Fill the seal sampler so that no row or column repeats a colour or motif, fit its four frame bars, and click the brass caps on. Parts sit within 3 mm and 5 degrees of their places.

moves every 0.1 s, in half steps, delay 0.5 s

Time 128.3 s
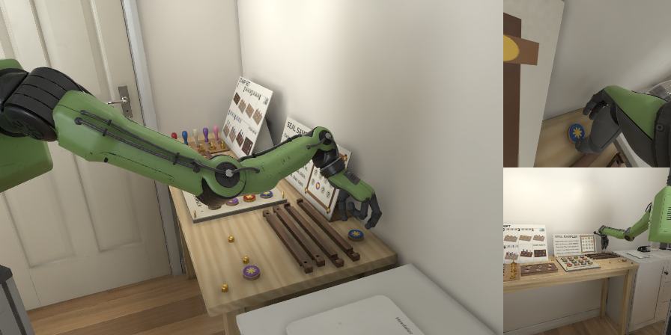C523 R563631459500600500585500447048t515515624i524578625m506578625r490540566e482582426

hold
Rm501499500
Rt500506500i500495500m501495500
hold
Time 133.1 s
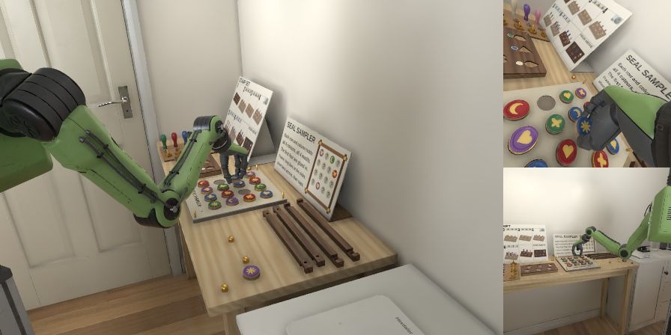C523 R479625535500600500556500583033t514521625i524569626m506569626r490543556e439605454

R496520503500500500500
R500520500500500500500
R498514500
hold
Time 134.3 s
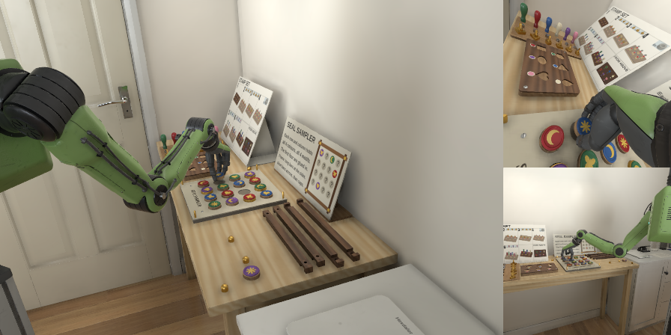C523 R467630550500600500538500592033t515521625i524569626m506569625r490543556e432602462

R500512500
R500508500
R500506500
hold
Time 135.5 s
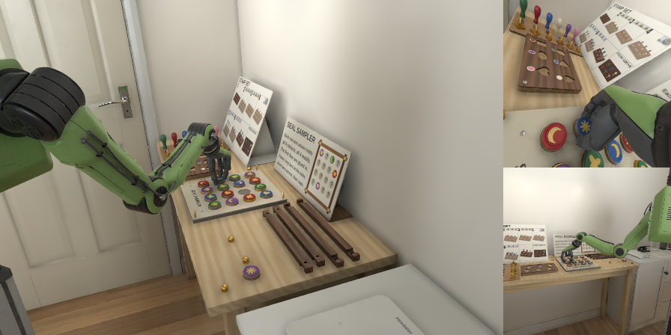C523 R468634550500600500538500592033t515521625i524569626m506569625r490543556e432602461

Rt500497500i500504500m500504500
Rt500494500i500507500m500507500r500499502
Rt500497500r500498506
Rr500498508
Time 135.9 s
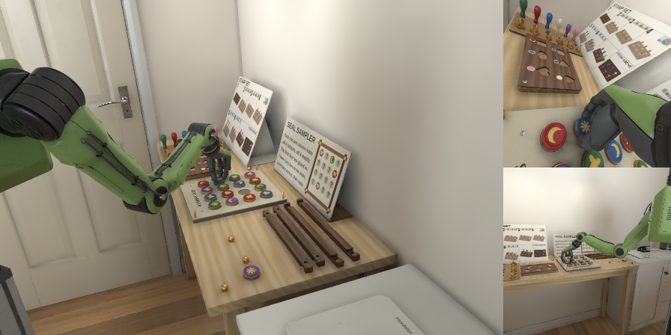C523 R468634550500600500538500592035t515520625i524569626m506569626r490543556e432602461

Rt500501500r500498506
Rr500499504
R500488498r500500503
R501468496500502500500
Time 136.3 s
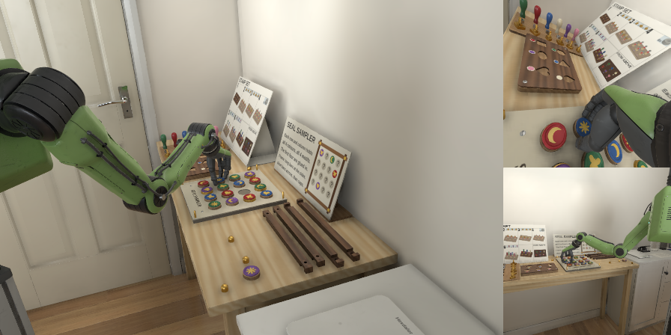C523 R468634550500600500538500592045t515515625i524575626m506575626r490542557e432602461

R512458481500508500500
R530458455500516500500
R545470432498524500500
R553486420498530500500
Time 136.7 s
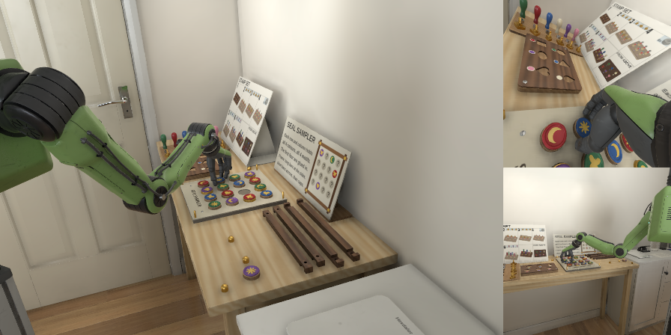C523 R468633550500600500538500592047t515516625i524578626m506578626r490540564e432602461

R554496415500532500500
R554500413500534500500
R547502413500534500500
R540502408498534500500
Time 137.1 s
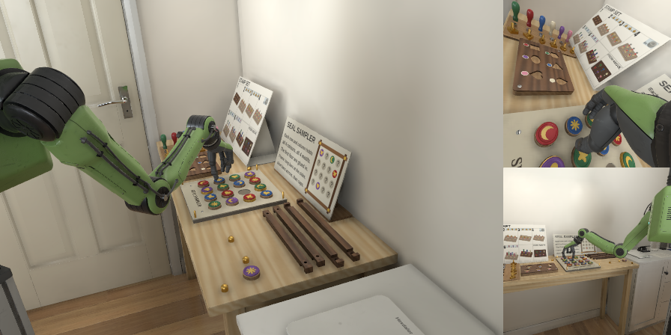C523 R472625543500600501546499589047t515516625i524578626m506578626r490540566e436604457

R531502404498534500500
R520502400500534500500
R514504399500534500500
R508504400498534500500
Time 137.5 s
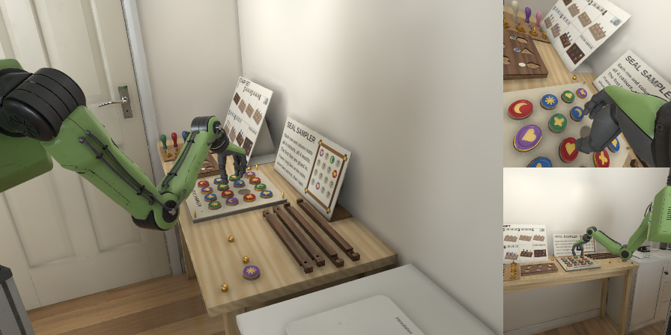C523 R484624525500600501567500575047t515516625i524578626m506578626r490540566e444608442

R505504407498534500500
R506504417498532500500
R505502434498528500500
R504502450498522500500
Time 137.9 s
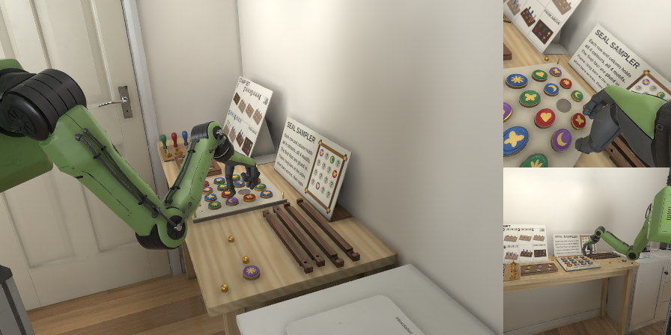C523 R490625503500600501584499555047t515516625i524578626m506578626r490540566e450610424

R502502471498514500500
R502500487
hold
R500500500
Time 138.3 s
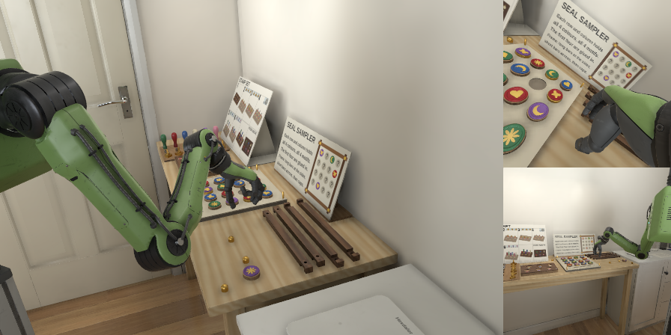C523 R491625484500600500595500533047t515516625i524578626m506578626r490540566e454608408

hold
B498500495
B494500483
B488500465
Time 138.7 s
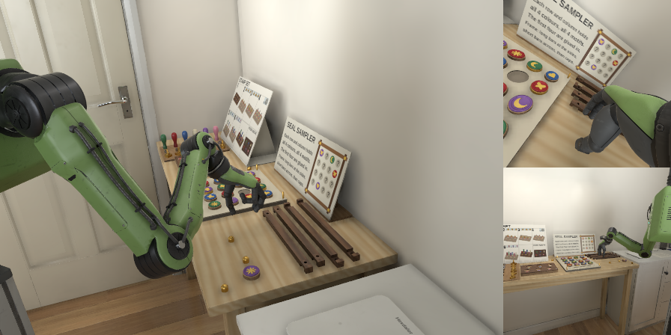C523 R492626479500600500597500524047t515516625i524578626m506578626r490540566e456607405

B483501448
R499498494 B480501437
B479501435
B480501439
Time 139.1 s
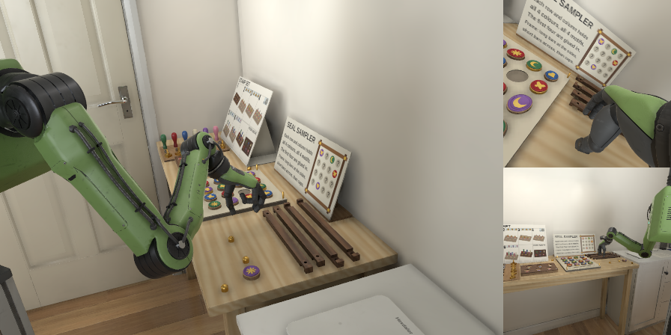C523 R492626477500600500597500524047t515516625i524578626m506578626r490540566e455607403

B482501447
B487501461
R500500502 B493500480
hold
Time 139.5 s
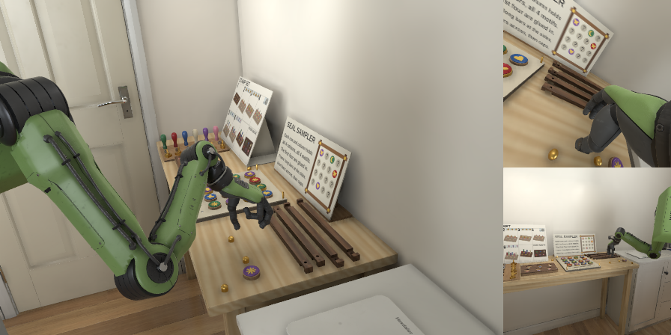C523 R496626450500600500600500509047t515516625i524578626m506578626r490540566e447607381

R503500505
hold
hold
hold
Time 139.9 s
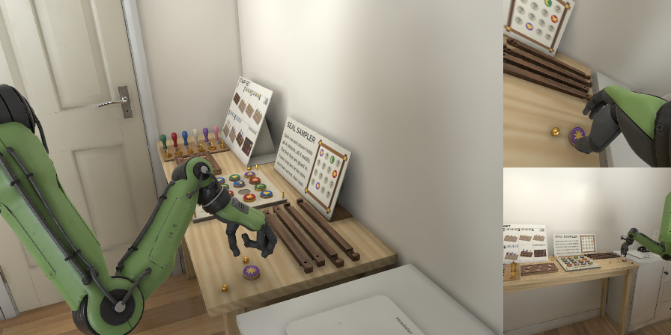C523 R496626426500600500600500494047t515516625i524578626m506578626r490540566e440607366

hold
hold
hold
hold
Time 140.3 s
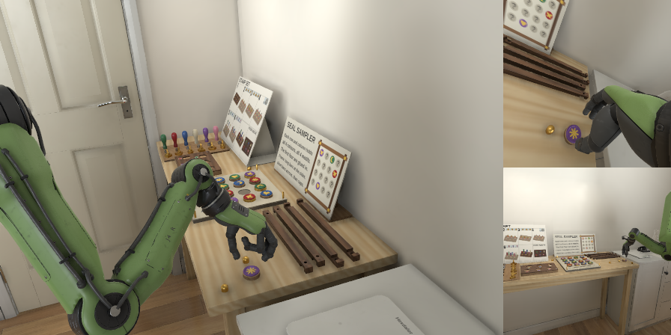C523 R496626426500600500600500494047t515516625i524578626m506578626r490540566e440607367

R498514502500496500500t500499500i500502500m500502500
R497530505500490500500
R499540504500488500500
R498544502500488500500
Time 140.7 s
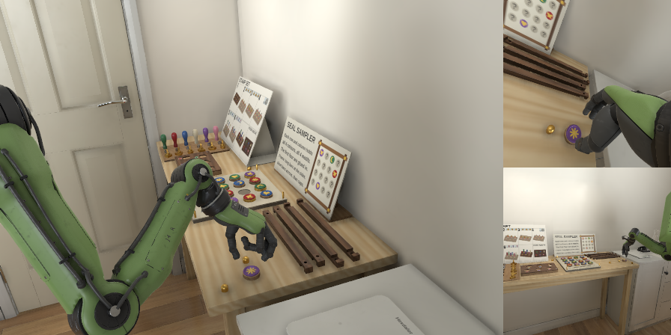C523 R496626427500600500600500495047t515516625i524578626m506578626r490540566e440607367

R498540500502490500500
R498530500502494500500
R500516500500496500500
hold
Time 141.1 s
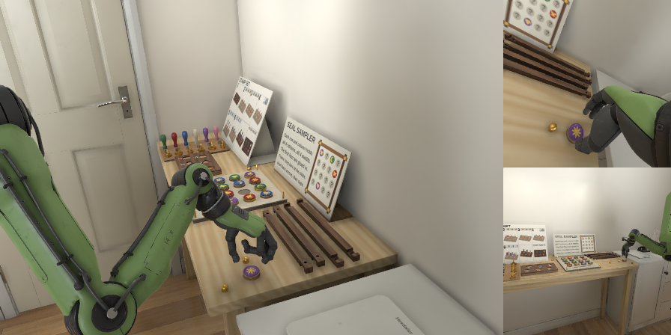C523 R496630427500600500600500499049t515515625i524579626m506579626r490540566e437608366

R500502500
hold
Rt501505500i500495500m500495500
Rt500506500
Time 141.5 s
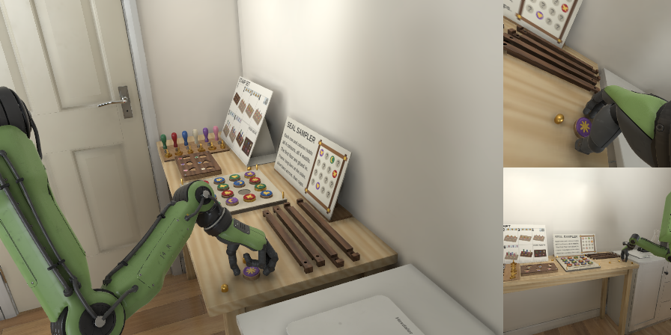C523 R496637427500600500600500506050t514515625i524579626m506580626r490540566e434608364

Ri500494500m500495500
Rt500506500i500494500m500495500
Rt501506500i500494500m500495500
Rt501507500i500494500m500495500
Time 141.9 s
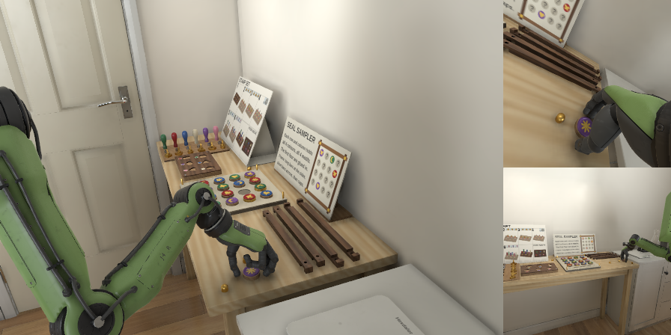C523 R496637427500600500600500506050t515515625i524579626m506579625r490540566e434608364

Ri500493500m500495500
Rt501503499i500496500m500494500
Rt501509498i499497499m500498499
Rt501515497i499495498m500496498r500500497
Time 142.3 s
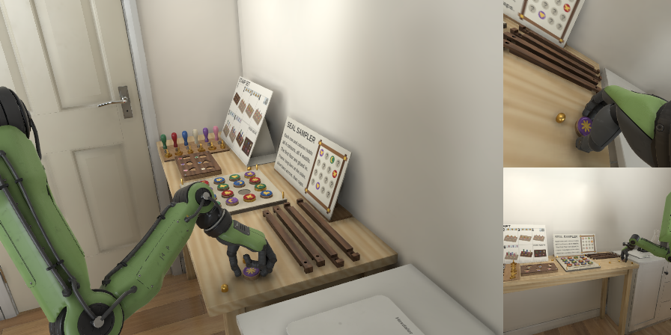C523 R496637427500600500600500506039t514518625i524572626m506573626r490540566e434608364

R500500498500502500500t502520496i499493498m500495498
R500480500500506500500m500494498r500500497
R503456505500508500500t501517496m500493497r500500497
R506442527500500500500i499491498
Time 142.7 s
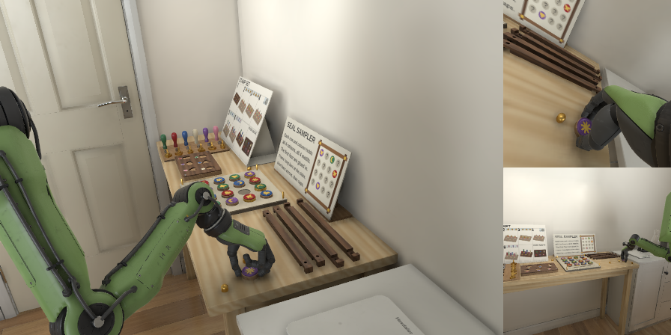C523 R496637428500600500600500506034t515519625i524568626m506568626r490540566e434608364

R507440552500488500500r500500497
R510460569500476500500
R513482581500468500500r500501497
R513496591500464500500
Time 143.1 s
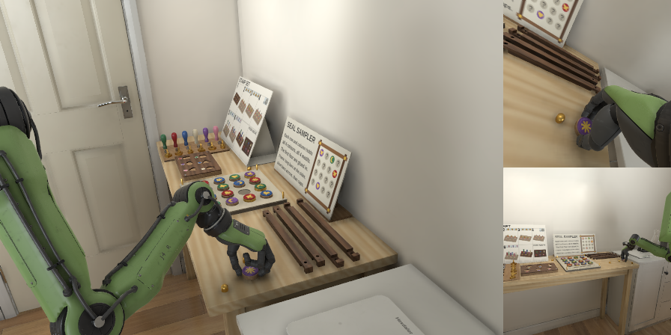C523 R496634427500600500600500504032t515522625i524569626m506570626r490540563e436608365

R514498597500464500500
R515500601500464500500t502516497r500501498
R513500605502466500500
R509500606502468500500
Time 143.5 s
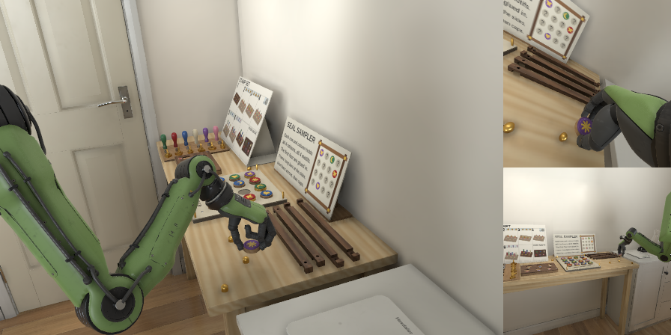C523 R498624440500600500599500515032t514522624i525568626m506570625r490541560e439610381

R503500605502468500500
R495500607502468500500
R487500607502468500500
R480500604502468500500
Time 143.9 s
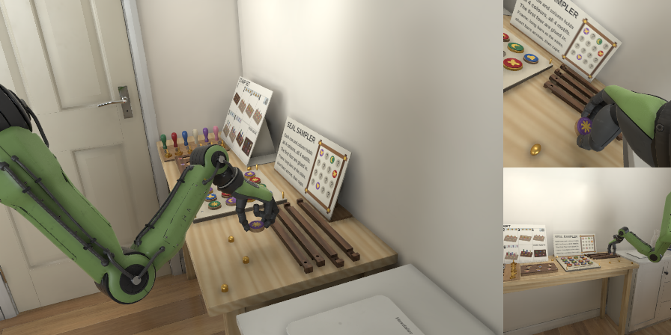C523 R501624461499600499591501542032t514522625i525568626m506570625r490542557e439609401

R474502603502470500500
R472502604502470500500
R472500602500472500500
R473500599500474500500
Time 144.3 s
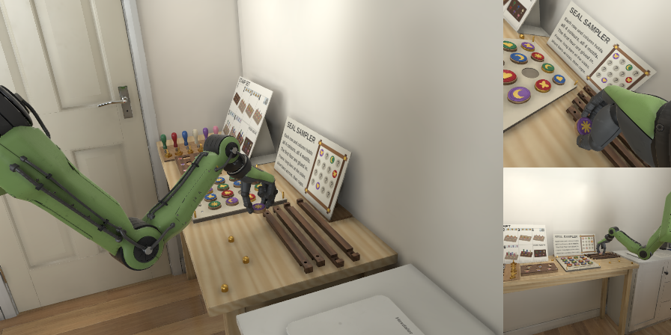C523 R501624484499600500578501562032t514521625i525568626m506569625r490542556e439604420

R475500595502478500500
R479500578502484500500
R485502554502490500500
R491512526
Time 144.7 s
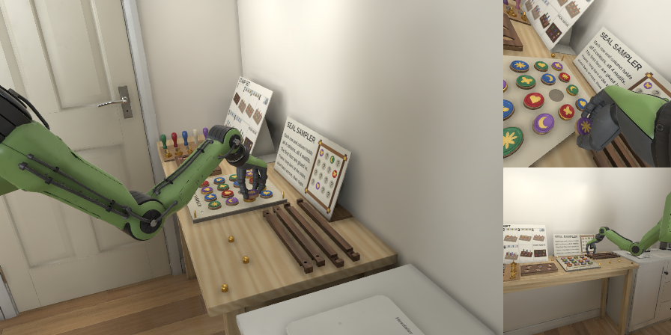C523 R495624507500600500562501579032t514521625i525568626m506569625r490542556e437595435

R495520507
R500522500
R500516500
R500510500
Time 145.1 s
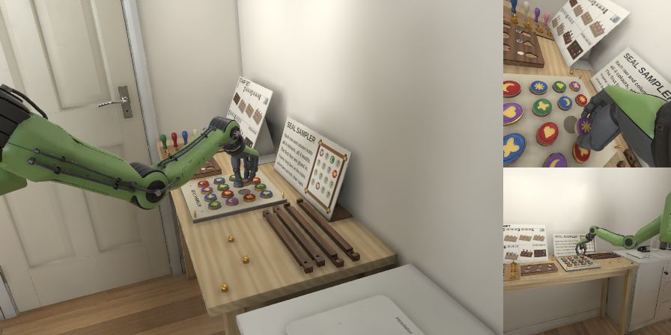C523 R490624525500600499549501587032t514521625i525568626m506569625r490542556e438585446

R500506500
hold
hold
hold
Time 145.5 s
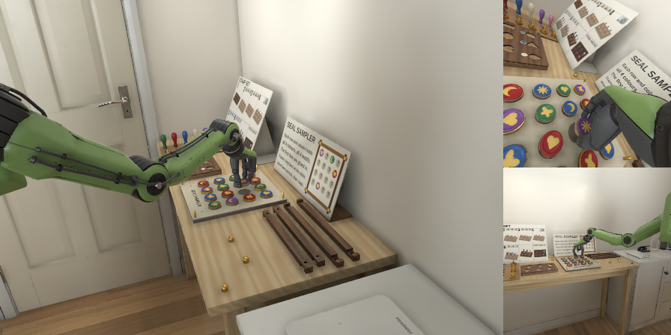C523 R490628528500600500548500588032t514521625i525568626m506569625r490542556e438585446

R498506500
R498514498t503517496i498491497r500501499
R498516498
R500514500
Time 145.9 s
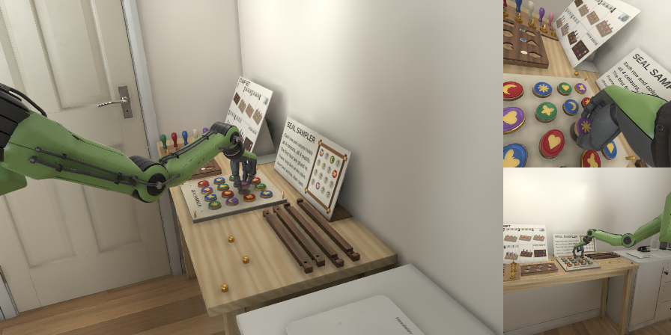C523 R490629528500600500548500588032t514521625i525568626m506569625r490542556e438585446

R500512500
R500508500
R500506500
R500504500
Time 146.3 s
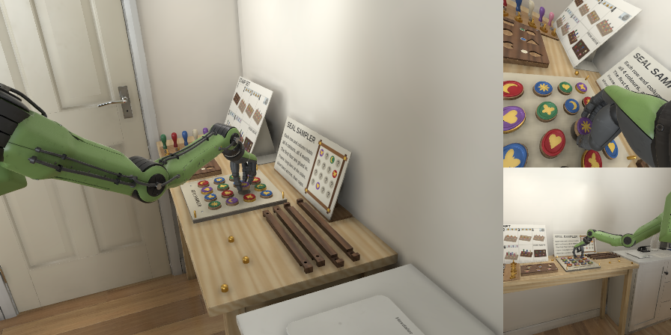C523 R489631528500600500548500588032t515521625i524568625m506569625r490543556e438586446

hold
hold
hold
Rt501516496m500493498
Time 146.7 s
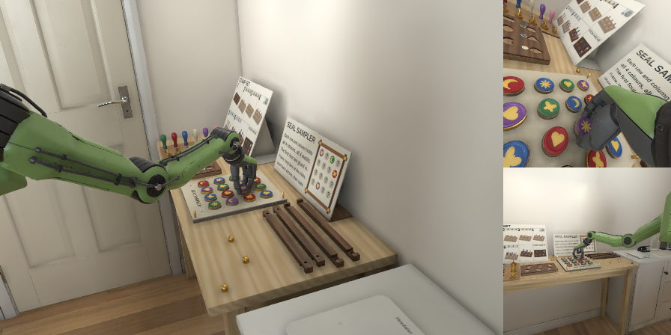C523 R489633528500600500548500588032t515522625i524569625m506569625r490543555e438586446

R502500500
hold
hold
hold
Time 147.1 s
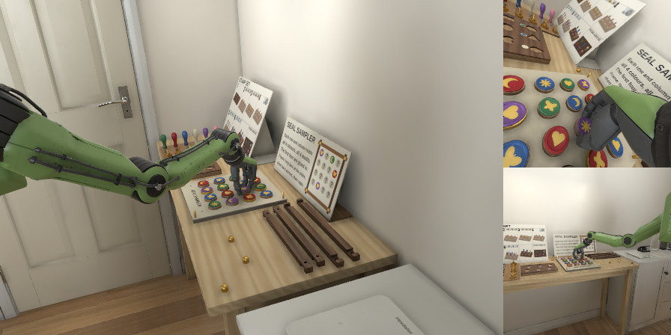C523 R489634528500600500548500588032t515522625i524569625m506569625r490543555e438586446

Rt500508499i499495499m500497499
Rt501500500i500500501m500499500
Rt500499500i500502500m500502500
Rt500498500i500503500m500503500
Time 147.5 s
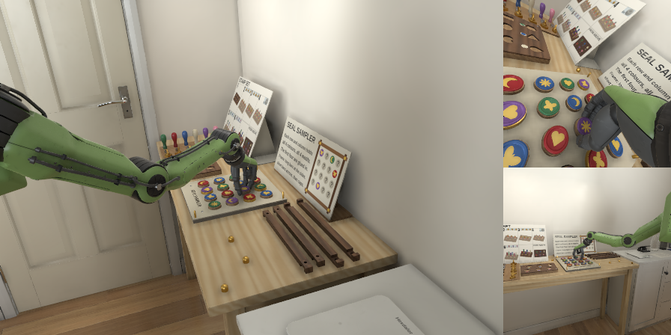C523 R490634528500600500548500587032t515521624i524568625m507569625r490543555e438586446

Rt500497500i500504500m500504500
Rt500495500i500506500m500506500r500499503
Rt500497500i500505500r500499505
Ri500504500r500499506
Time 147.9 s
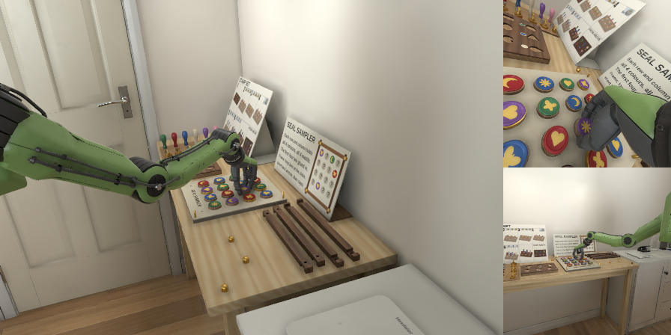C523 R490634528500600500548500587035t515520625i524569626m507570625r490543555e438586446

Rr500499505
Rr500499505
R500488500t500501500r500499504
R500466500r500499503
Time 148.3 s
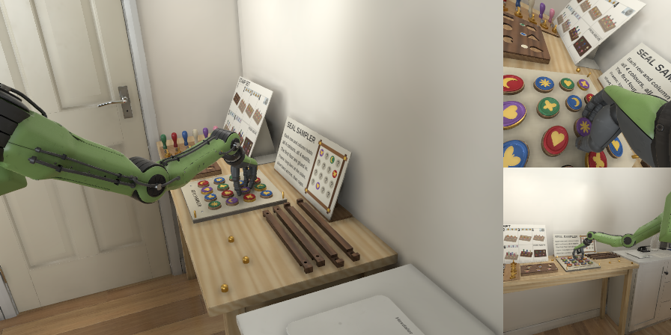C523 R490634528500600500548500587044t515516625i524575626m507575625r490543557e438586446

R498452500
R498450500
R500464500
R500484500
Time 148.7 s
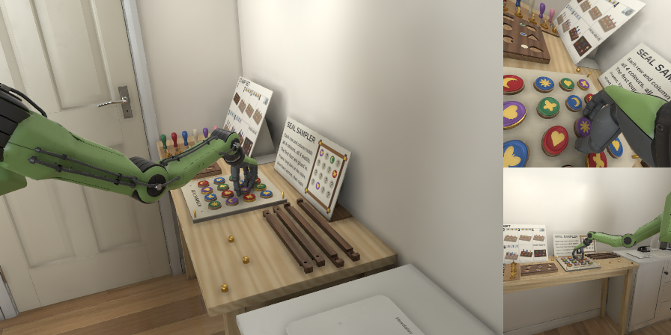C523 R490634528500600500548500588047t515515625i524577626m507577625r490541564e438586446

R500496500
hold
hold
Rt500499500i499502500
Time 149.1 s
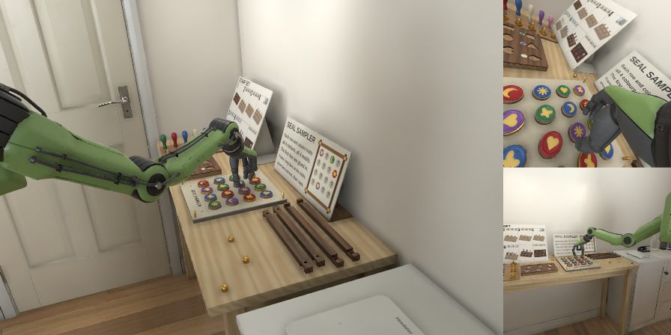C523 R489624528500600500548500588046t515516625i524577626m507577625r490540566e438585446

Rt500493501i498509501m499491497
Rt500483501i495518501m498475480
Rt500476499i494520499m499468460
Rt500479498i494519497m501479460
